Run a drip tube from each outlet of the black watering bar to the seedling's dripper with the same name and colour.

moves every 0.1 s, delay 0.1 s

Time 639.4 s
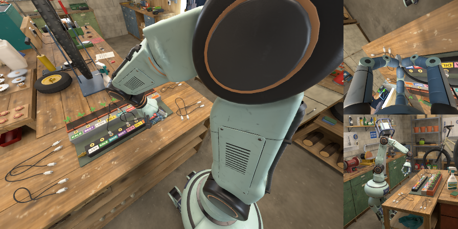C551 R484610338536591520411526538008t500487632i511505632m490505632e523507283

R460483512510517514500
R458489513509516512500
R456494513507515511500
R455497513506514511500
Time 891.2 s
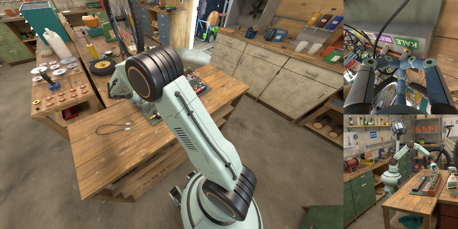C551 R448632396519575563402521503000t500491633i505503631m492506634e491535311

R500512500505500502500
R500516500506500502500
R500520500506500502500
R500522500
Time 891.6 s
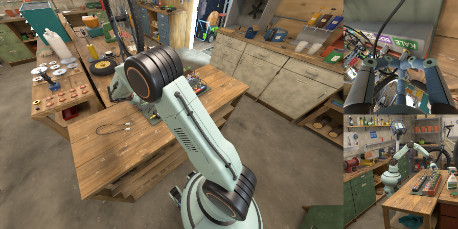C551 R448633396517571569402518505000t500491633i505503630m492506633e490535311

R500521501
R499522502
R499520502
R499513502
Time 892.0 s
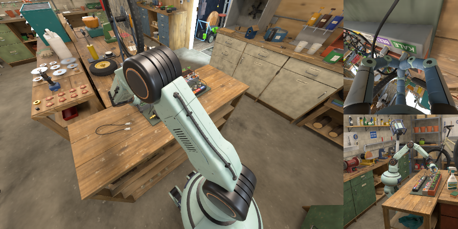C551 R448634396516569571402517505001t500490632i505502629m492505633e489535311

R499505502
R499501502
R499498502
hold
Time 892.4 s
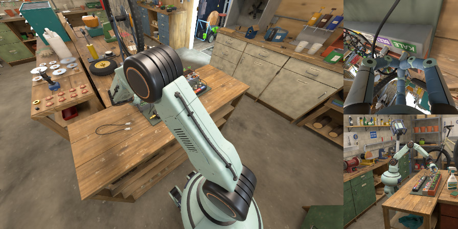C551 R449633395516570570402518505000t500491633i505503630m492506634e491534310

hold
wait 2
Rt500507493i493496493m509493489
Rt500497498i504502499m498499496
Rt500489499i512507501m490504498
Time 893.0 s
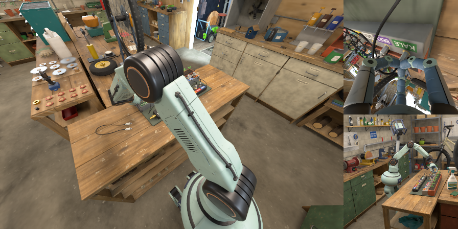C551 R449633395516570570402518505000t500491633i505503631m493506634e491534310

Rt500488500i513508503m489505500
Ri510506503
R500501500t500497500m496502501
hold
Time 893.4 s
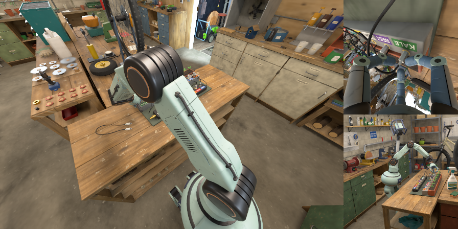C551 R448633395516570570402518505025t500479632i518510633m483510632e491534310

hold
R500500500
R500497500
R499490498
R497483494
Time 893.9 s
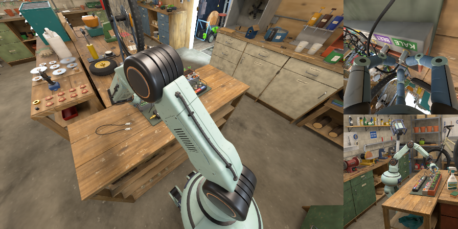C551 R448632395516570570402518505025t500479632i518510633m482510632e491534309

R490478485
R484476476
R480475472
R480474472
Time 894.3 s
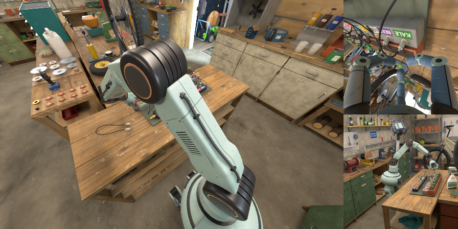C551 R443622387516570570402518505025t500479632i518510633m482510632e492529304

R483470476
R487465480
R491463486
R494462491
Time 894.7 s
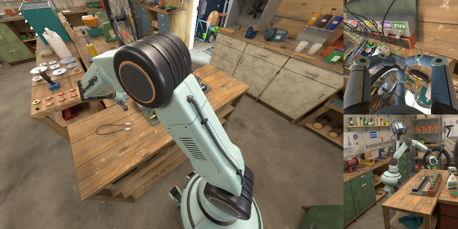C551 R436606377516570570402518505025t500479632i518510633m482510632e495524296

R496471495
R498482498
R499492499
hold
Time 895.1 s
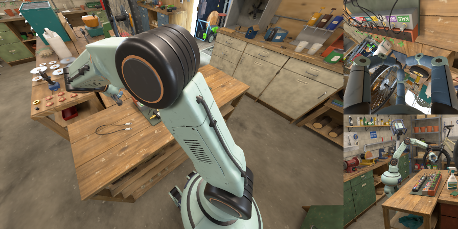C551 R435597376516570570402518505025t500479632i518510633m482510632e497521294

hold
hold
R497500494499499500500
R494500485498497498500
R490500471496496496500
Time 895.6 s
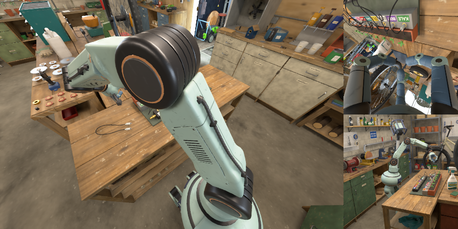C551 R434597374516570570402518504025t500479632i518510633m482510632e497521294

R486501461494494493500
R482504456491493490500
R482509456488494488500
R484519462486496485500
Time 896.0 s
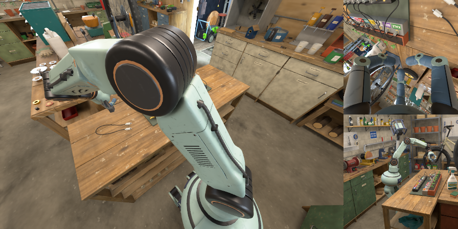C551 R428599357518575563405530492025t500479632i518510633m482510632e492522289

R487529470485497484500
R490537480485498484500
R494539490486500486500
R497540497487502487500
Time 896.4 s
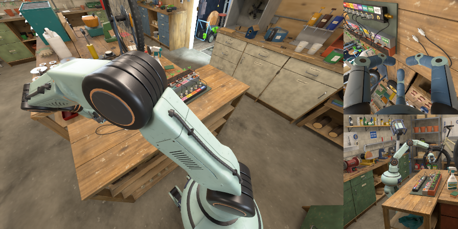C551 R424610345532581549413546482025t500479632i518510633m482510632e482531290

R499541500488502488500
R499541501488502490500
R499540501488502491500
R499538501490502493500
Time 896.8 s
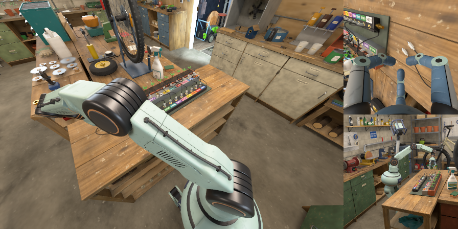C551 R423627344548581533422557474025t500479632i518510633m482510632e470547295

R499534501493501495500
R500524501
R500515500
hold
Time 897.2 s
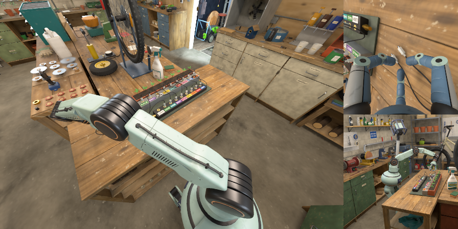C551 R423642344556580523426560469025t500479632i518510633m482510632e464561299

R500502500500500500500
hold
hold
R505502502500499500500
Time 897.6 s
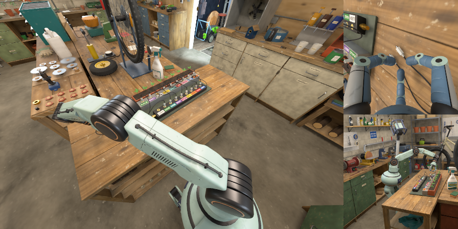C551 R423643344556580523426560469025t500479632i518510633m482510632e464562299

R510505503500497501500
R517509506499494502500
R521513507499492502500
R515517505499493502500
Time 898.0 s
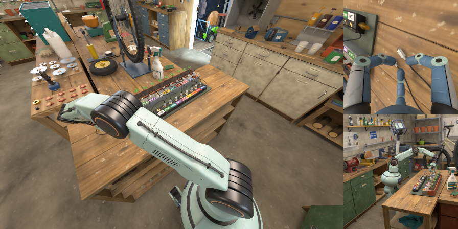C551 R428646346553581526428559464025t500479632i518510633m482510632e468555300

R505519502499495502500
R500517500
R499511500500499500500t500505500i496498500m504498500
R499506500
